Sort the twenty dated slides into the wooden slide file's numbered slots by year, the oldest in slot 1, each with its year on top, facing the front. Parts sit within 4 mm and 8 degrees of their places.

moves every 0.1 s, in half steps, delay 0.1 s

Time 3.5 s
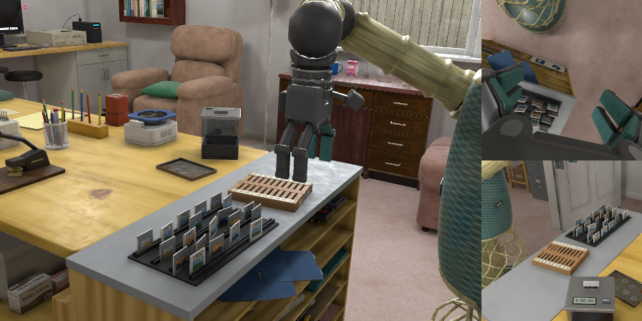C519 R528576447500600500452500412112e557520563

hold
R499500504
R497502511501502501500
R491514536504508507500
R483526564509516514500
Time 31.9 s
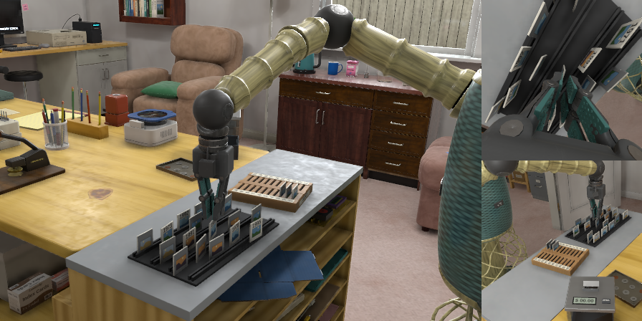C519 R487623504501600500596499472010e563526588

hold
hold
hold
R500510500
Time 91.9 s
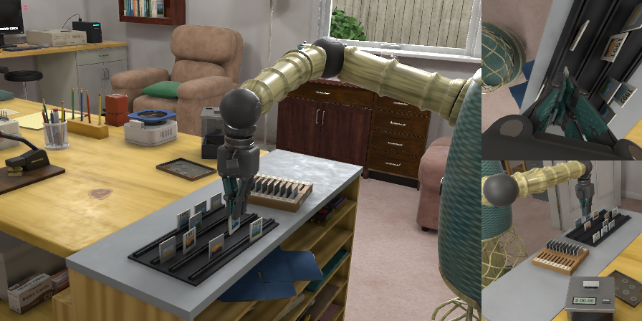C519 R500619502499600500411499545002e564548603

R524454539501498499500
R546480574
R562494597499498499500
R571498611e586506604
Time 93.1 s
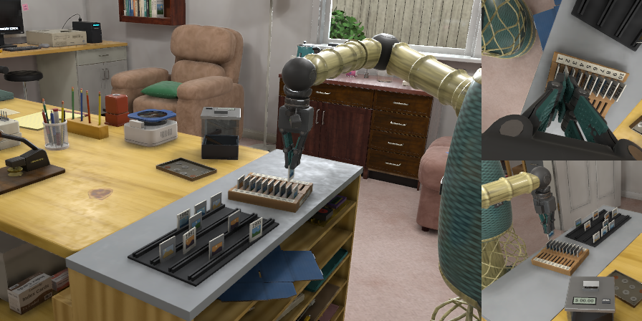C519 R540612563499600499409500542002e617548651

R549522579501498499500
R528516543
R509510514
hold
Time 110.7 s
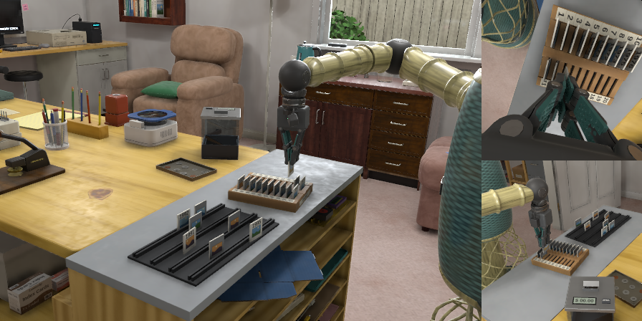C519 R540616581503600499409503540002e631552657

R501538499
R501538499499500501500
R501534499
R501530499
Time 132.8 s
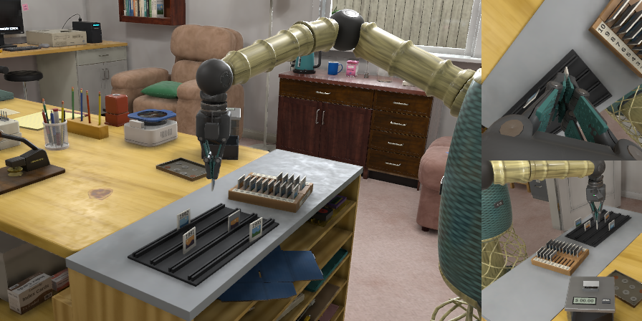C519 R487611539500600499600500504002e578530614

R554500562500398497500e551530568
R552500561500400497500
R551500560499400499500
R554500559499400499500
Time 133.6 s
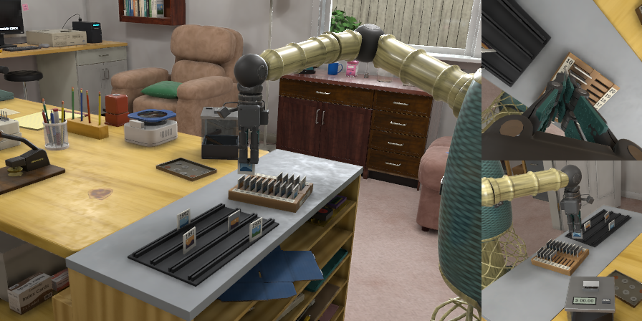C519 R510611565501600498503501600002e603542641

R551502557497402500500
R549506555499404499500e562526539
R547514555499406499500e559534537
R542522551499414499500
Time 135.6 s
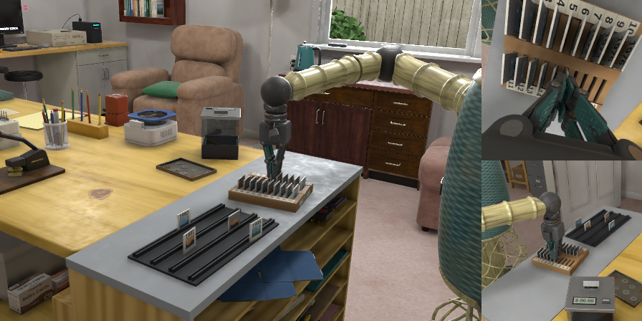C519 R528629586503600498409503540002e624558655

R500502500
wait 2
R500502500500502500510
R500502500500502500504
R501498499
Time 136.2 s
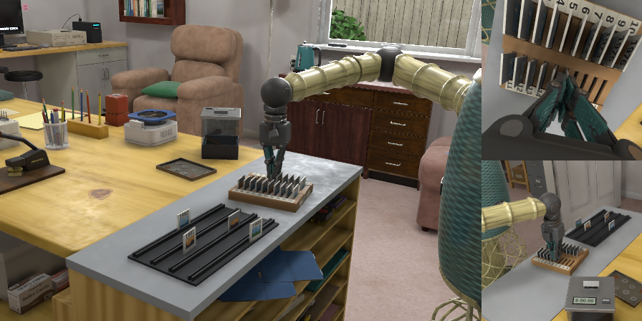C519 R528629586503600498409503541004e624558655

R500488497
R499476499
R499458499
R496444490
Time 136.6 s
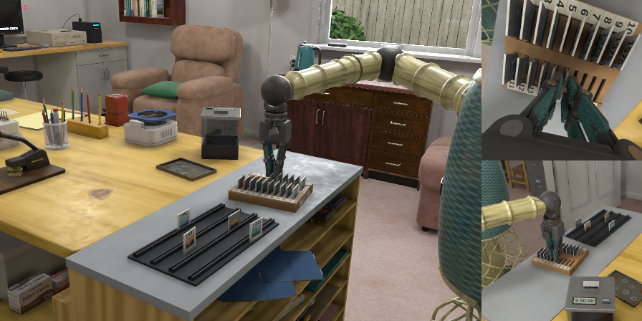C519 R528627586503600498409503541010e624557655

R484452468
R470472444e446488473
R453488416503502500500e421490461
R441498394e398490445
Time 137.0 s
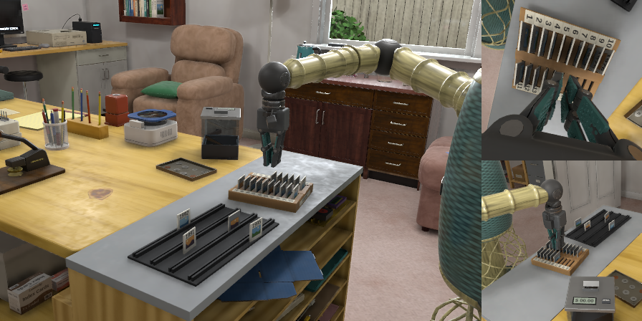C519 R525618579503600498409503541010e619552652

R436500381501502501500
R433500379
R435500380500504503500
R433500379e400496413
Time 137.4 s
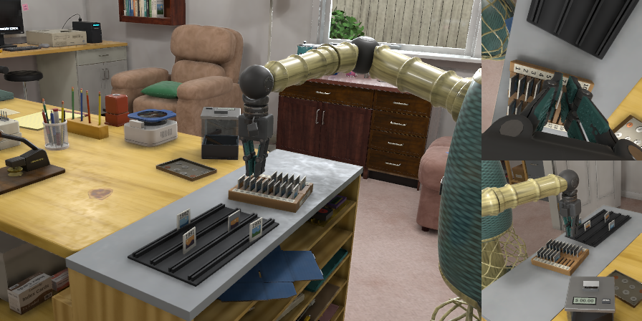C519 R511617555503600500410503542010e596550638

R433500376e406500410
R433500379500502503500e413504409
R435500380500504503500
R433502379500504503500
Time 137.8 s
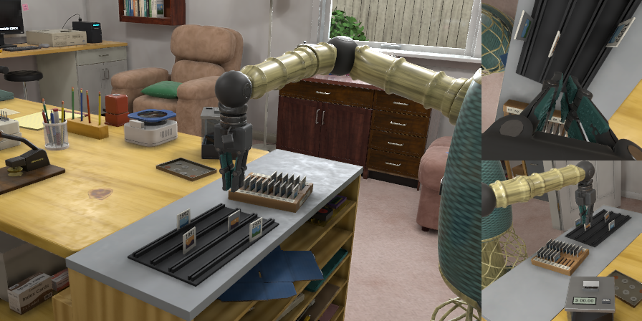C519 R496617529502600500410502544010e575549619

R433506379
R436512384500502503500
R447524402
R459530425499502504500
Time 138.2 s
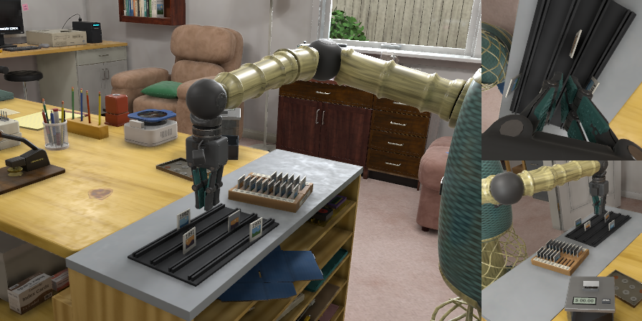C519 R482618503502600500411501546010e558550595

R475526460
R490514485
R497506497
hold
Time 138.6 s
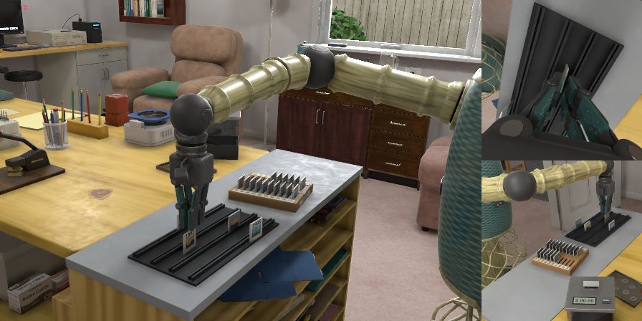C519 R476623492500600500412500547010e553553584

hold
hold
hold
R499510501
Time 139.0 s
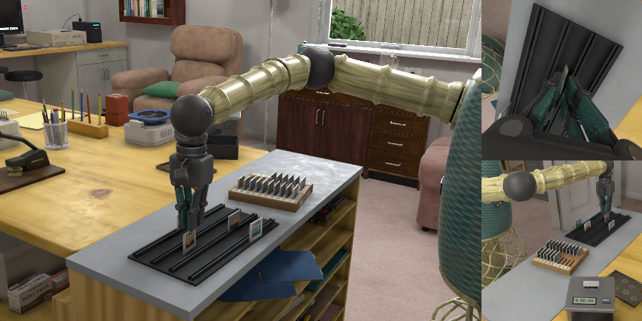C519 R476624492500600500412500547010e553553584

R499520501
R499526501
R500522500e494520497
R500514500
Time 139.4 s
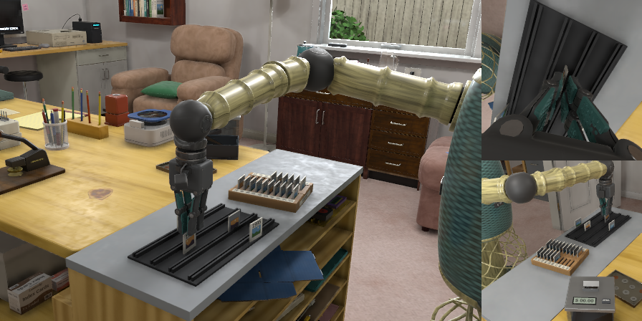C519 R475627493500600500412500547010e552555584

hold
hold
hold
R501500499501500499490
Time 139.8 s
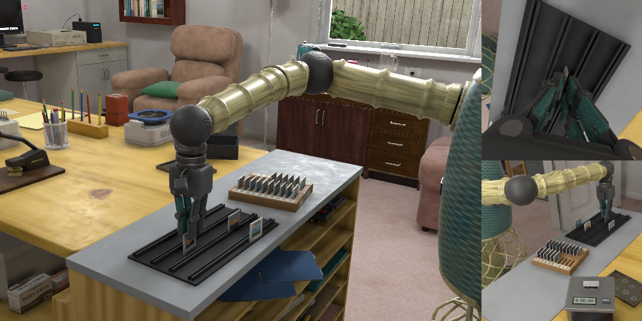C519 R475629493500600500412500547010e552557584

hold
R500500500500500500500
hold
hold
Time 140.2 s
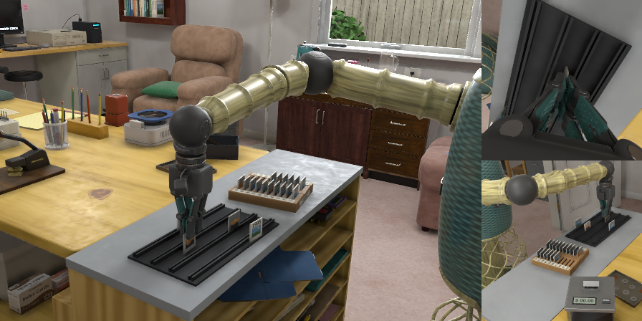C519 R475629493500600500412500547002e552557584

hold
R500494497
R500486500
R500466500
R500442500
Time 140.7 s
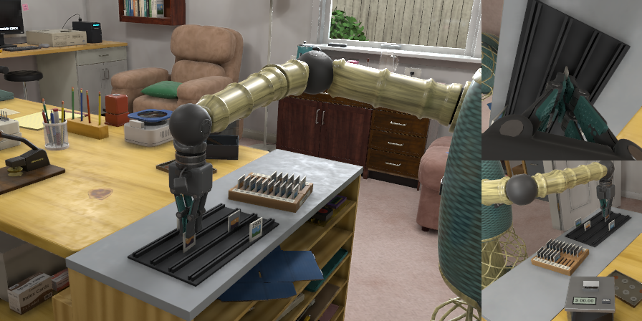C519 R475628493500600500412500547002e552556584

R501428501
R503432506
R510452521
R522474543
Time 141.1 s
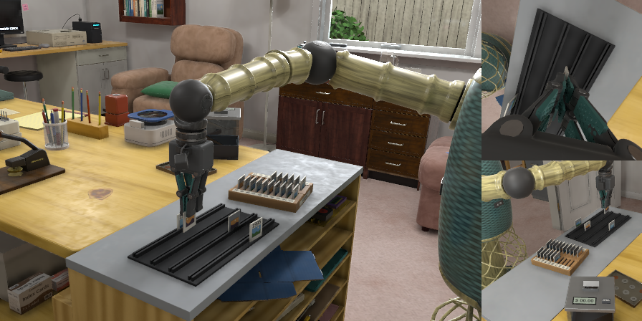C519 R476615493500600500412500547002e554549584

R537492574499498499500
R549498602
R558500619500498497500
R562500623500496497500e569504607
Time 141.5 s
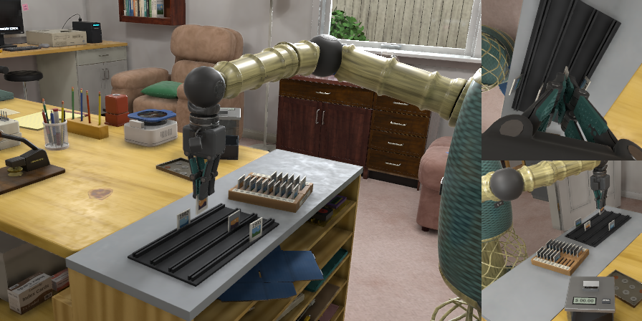C519 R483611508500600500411500546002e562546599

R562500623e576508606
R563500626500498497500e582506600
R563498626500498497500e587508597
R561498624500496497500
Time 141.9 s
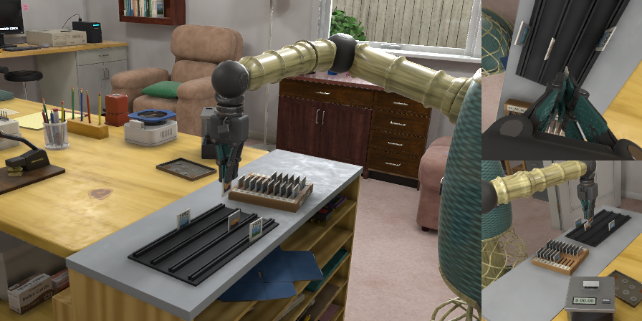C519 R497611534501600499410501544002e579547622

R561500624
R561500624501498496500
R561500624500498497500e601512571
R560504620500498497500e601520565
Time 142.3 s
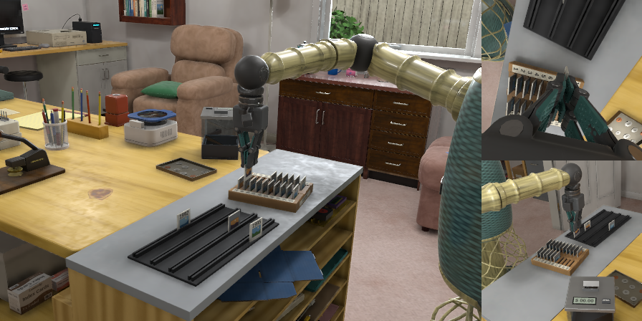C519 R510611561502600499410502543002e600548641

R554512606500498497500
R543520585
R527520556501498499500
R512516528
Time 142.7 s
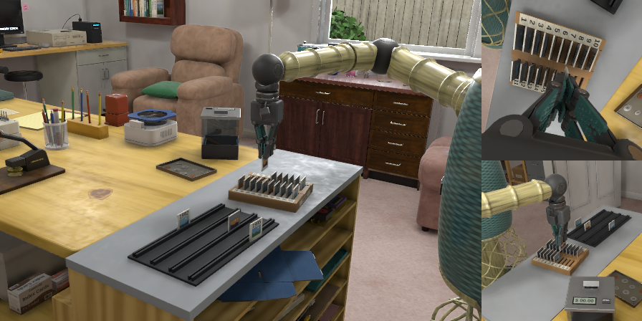C519 R522614584503600498409503541002e620552653

R504508510
R501504501
hold
hold
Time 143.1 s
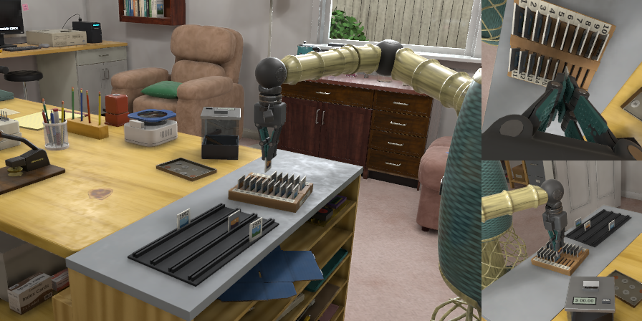C519 R524616588503600499409503541002e623553654

hold
R499512499
R499528499499498499500
R499538499
R500540500e497524503
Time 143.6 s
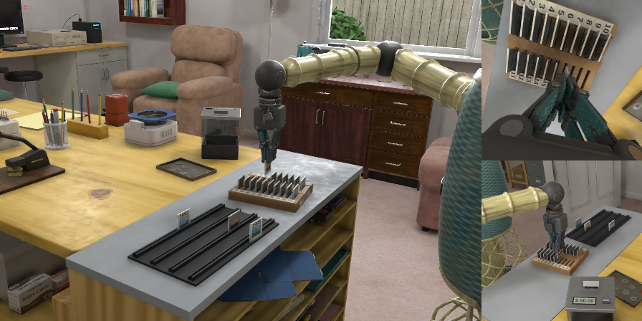C519 R524619588504600499409504540002e623554654

R501536499e497526503
R501532499e500518503
R501524499
R501516499
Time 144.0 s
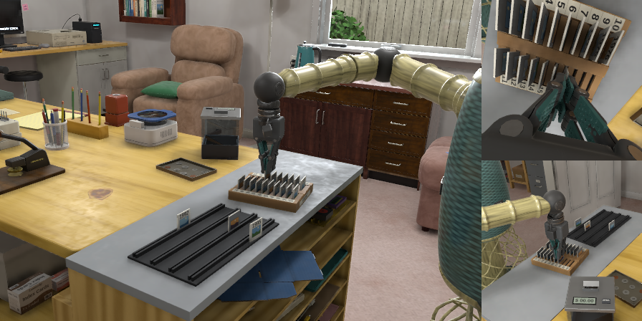C519 R524627588504600498408504540002e622559655

R499508499
hold
hold
R500500500
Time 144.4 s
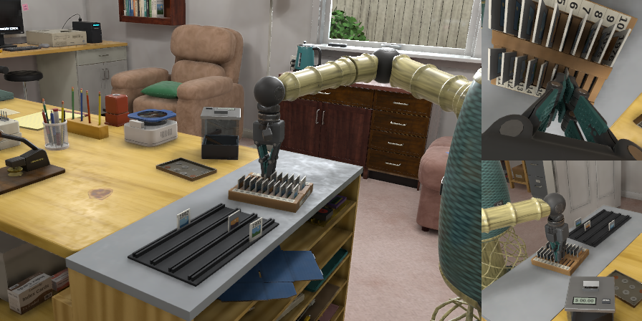C519 R524629588504600499408504540002e622559655

hold
hold
hold
R499500499500500500510
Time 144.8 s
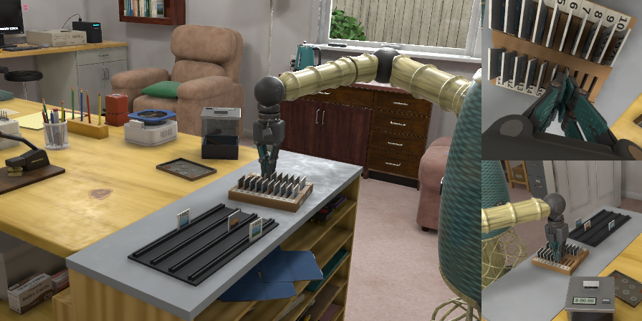C519 R524629588504600498408504540002e622559655

R499500499500500500504
R500498500
R501490499
R501474499
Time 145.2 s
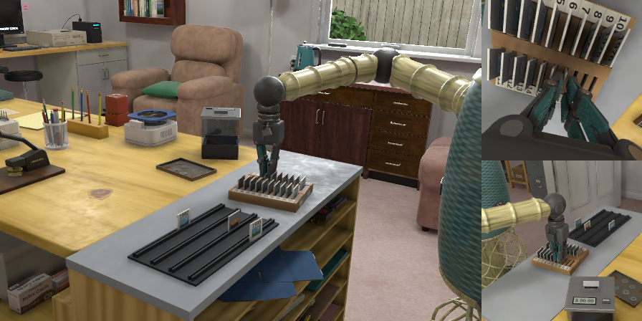C519 R524629588504600498408504540010e622559655

R498454496
R491446489500502500500
R480458472
R462478447501504501500
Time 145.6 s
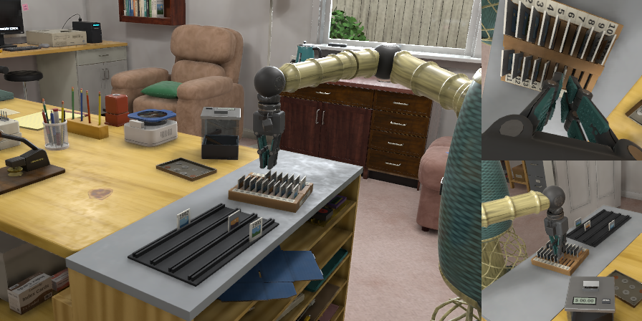C519 R524621587503600498409504541010e622555654

R441492419501506501500e417494457
R427498403501506501500e400496443
R421500392501508501500e394492432
R419500390500508503500e395496425
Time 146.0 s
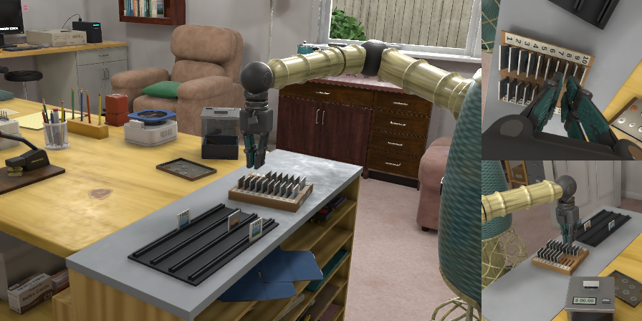C519 R512618572503600499410503544010e605553645

R418500389500508503500e398498419
R418500389500508503500e402496412
R418500389500508503500e407496406
R419502390502508504500e414502405
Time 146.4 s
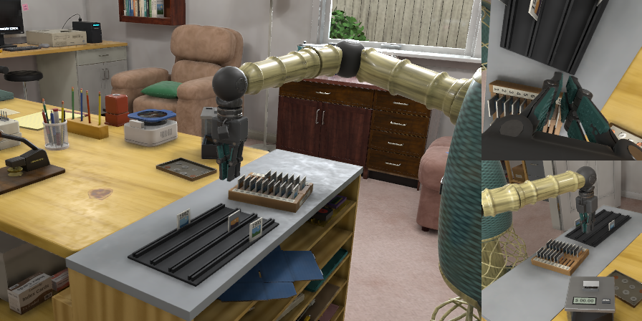C519 R494618548502600499413502549010e582551627

R420506393502508504500
R425514401500506503500
R440524421500504503500
R458530443500504503500
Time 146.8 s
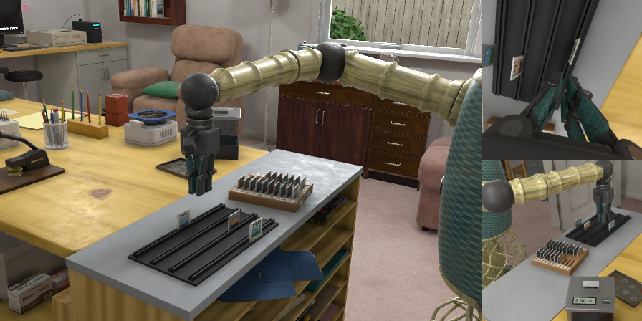C519 R476619525501600500416501554010e564552606

R477524469
R490512490
R497504500500500503500
hold
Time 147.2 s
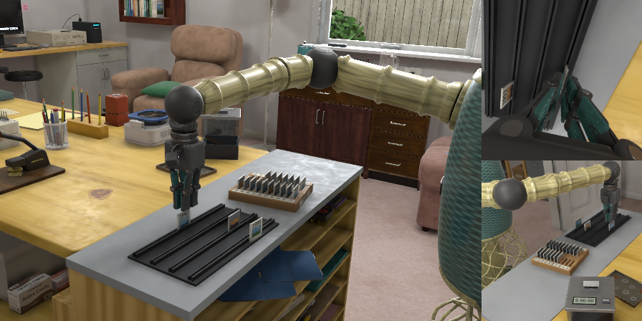C519 R470624517501600500417501556010e559555597

hold
hold
R501508501
R501520501
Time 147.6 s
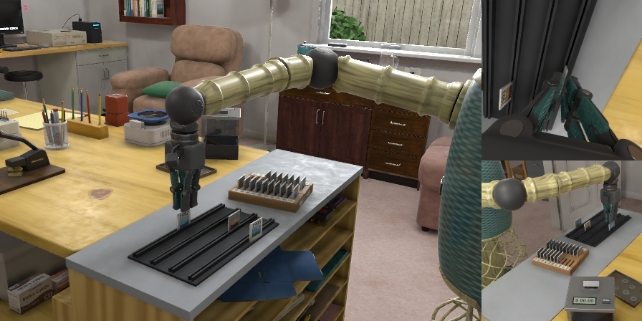C519 R470624517500600500417500555010e559555597

R500526500
R500522500
R500514500
hold
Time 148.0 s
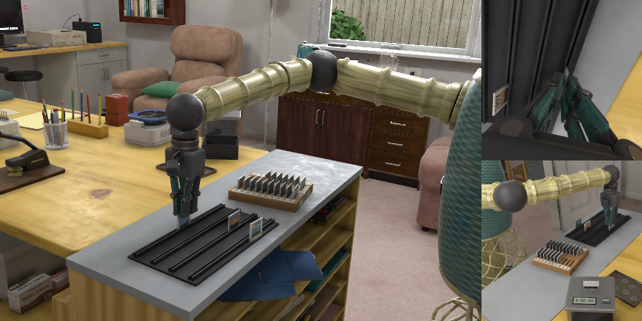C519 R470629517500600500417500555010e558557598

hold
hold
R500498500500500500490
hold
hold
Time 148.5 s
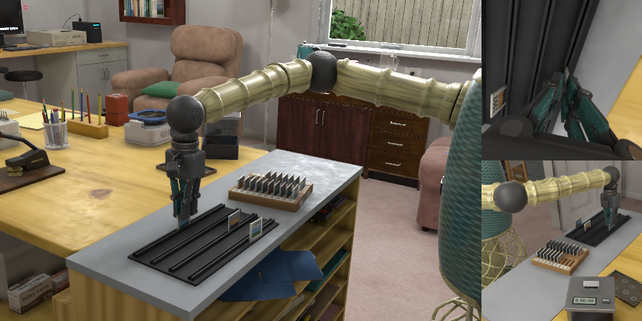C519 R470629517500600500417500555007e558558598

hold
R500496500
R500488500
R500468500
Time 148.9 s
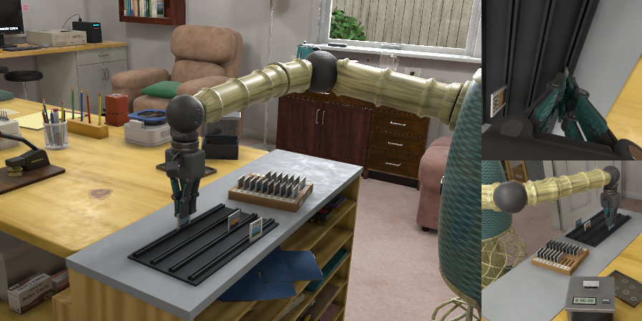C519 R470629517500600500417500555002e558557598

R500440500
R503426503
R507430507
R521452531499498499500
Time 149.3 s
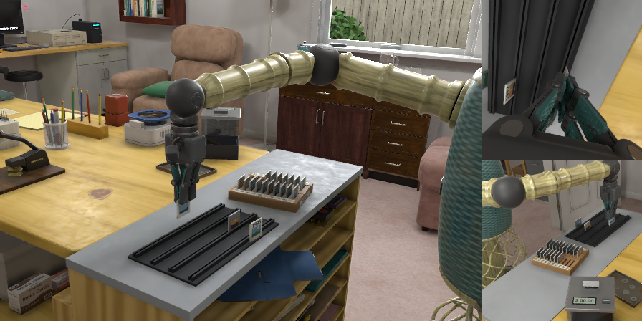C519 R470618517500600500417500555002e560551598

R543476565499496499500e541496567
R562492595499494499500
R573498609500492497500
R576498611500492497500
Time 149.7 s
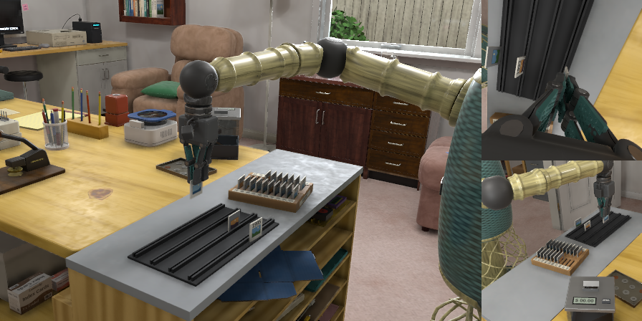C519 R479611530499600499415500553002e568549611

R578500613500492497500
R576502617498492496500e591510593
R575502616498492496500e593516585
R576502614500492497500
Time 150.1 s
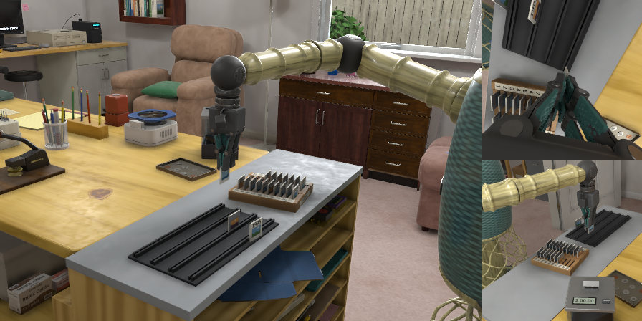C519 R495611554500600499412501548002e588549631

R576502614500492497500
R575510613500494497500
R569520604500494497500e595522557
R553524578500494497500
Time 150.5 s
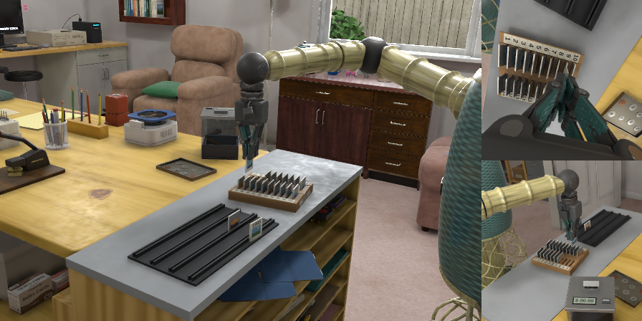C519 R512612579501600498410502543002e610551648

R529518545
R512510517
R503504503
hold
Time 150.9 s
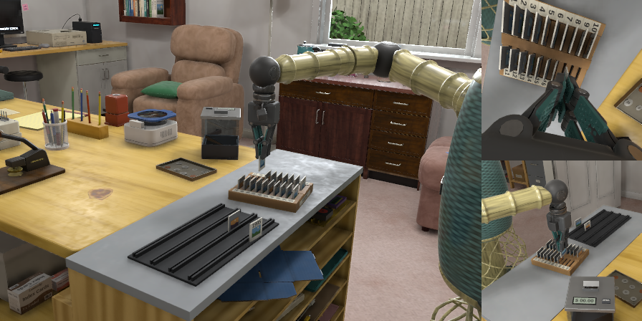C519 R520616590503600498409503541002e621554653

hold
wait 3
R499500499
hold
hold
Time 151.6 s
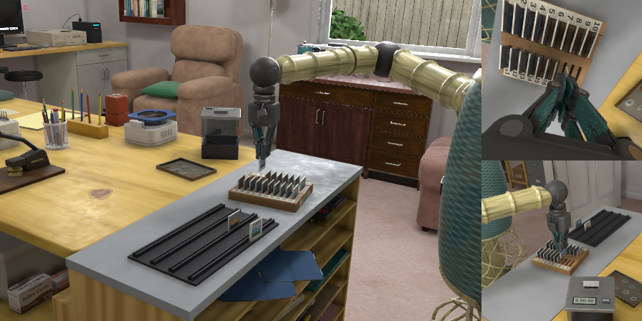C519 R520616590503600498409503541002e621554653

hold
R500512497
R500528497501498499500
R500538497
